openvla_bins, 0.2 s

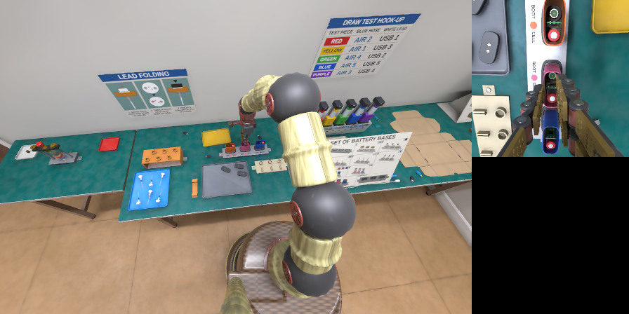R 54 -88 1012, 0 51 86, -18 -85 50, 16. Base. Camera 930, 0 -51 -86

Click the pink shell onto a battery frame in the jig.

115 139 113 130 99 82 78 128 128 128
